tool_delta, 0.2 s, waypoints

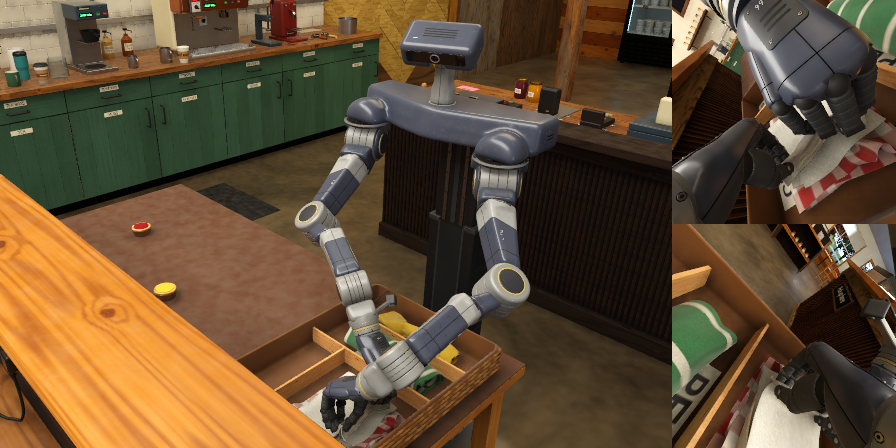R 100 904 1004, -14 98 -14, 67 -1 -74, 0, tips 15 41 123, 20 56 126, 3 55 125, -13 52 123, -28 52 109. L 20 906 922, -15 98 -12, 68 1 -74, 0, tips 15 -40 124, 16 -55 126, 3 -53 126, -13 -47 122, -27 -49 109. Base. Camera 964, 0 44 90, 100 0 0

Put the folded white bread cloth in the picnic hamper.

R503492514500505500500t503525488i500484494m501493497r500497499l500500500 L502493514500504500500t503473488i503519492m501509496r500500500l500500500 B500500500
